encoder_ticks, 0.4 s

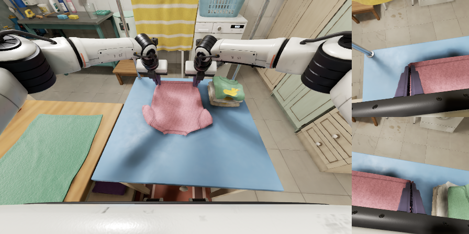R joints 96 15 -108 64 -101 61 57, 690 -107 829, 47 -1 -88, -3 -100 0, 3. L joints 96 14 -108 60 -98 59 49, 701 100 830, 46 -2 -89, -5 -100 0, 4. Torso joints 266. Base. Head 0 52. Camera 145 0 1228, 61 0 -79, 0 -100 0
3143,2220,814,2778,902,2737,2699,3,3137,2204,816,2729,938,2715,2606,4,266,0,0,2048,2049,2641

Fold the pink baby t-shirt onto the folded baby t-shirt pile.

3159,2190,800,2774,881,2766,2730,0,3110,2249,870,2716,1008,2685,2517,6,266,0,0,2048,2049,2640
